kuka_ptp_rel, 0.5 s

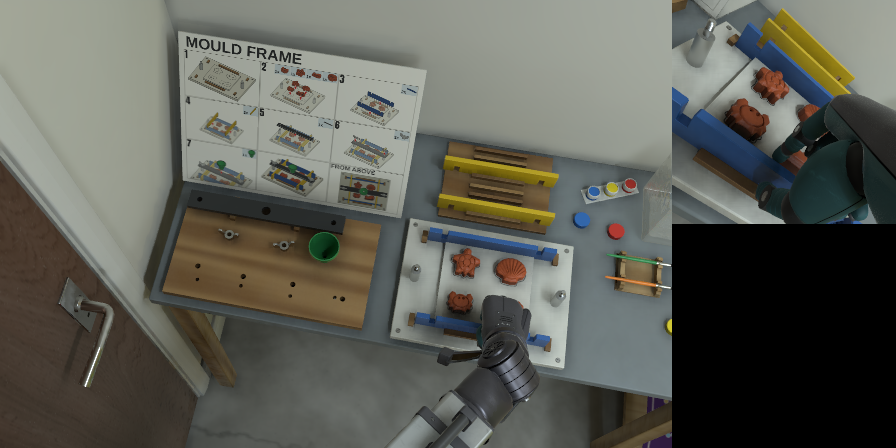R joints 34 76 29 28 -45 -47, 574 -267 35, 3 -1 -100, 100 -3 3, 1, tips 21 34 122, 21 71 124, 5 29 74, -8 27 70, -17 29 63. Torso joints 672. Base. Camera 165 -93 1318, 40 8 -92, 18 -98 -1

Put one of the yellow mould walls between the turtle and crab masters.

PTP_REL {A1 -1.61, A2 4.23, A3 14.3, A4 -2.73, A5 -3.11, A6 4.49}
GRIP(1.1)
